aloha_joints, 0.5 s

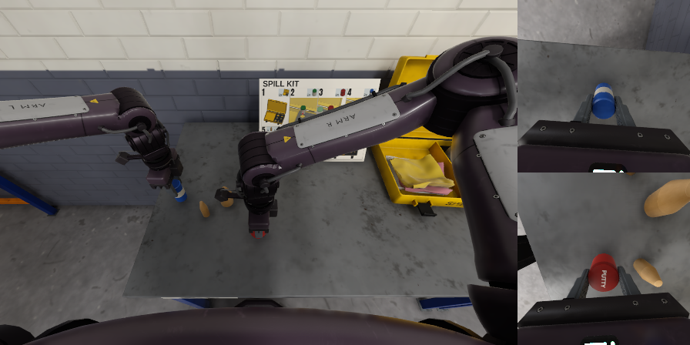R joints 106 10 -115 111 -64 7 99, 368 1 70, 0 0 -100, 100 -1 0, 49. L joints 111 48 -125 102 -69 9 51, 483 261 87, 0 0 -100, 100 -1 0, 37. Torso joints 753. Base. Head 0 52. Camera 133 2 607, 62 0 -79, 0 -100 0
[1.941, 0.840, -2.175, 1.784, -1.202, 0.164, 0.893, 0.34, 1.849, 0.180, -2.008, 1.938, -1.116, 0.120, 1.731, 0.45, 0.753, 0.000, 0.000, 0.000, 0.000, 0.899]

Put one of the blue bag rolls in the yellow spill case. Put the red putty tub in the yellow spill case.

[2.070, 0.858, -2.117, 1.808, -1.344, 0.267, 0.886, 0.29, 1.993, 0.286, -1.925, 2.005, -1.194, 0.272, 1.703, 0.40, 0.753, 0.000, 0.000, 0.000, 0.000, 0.899]
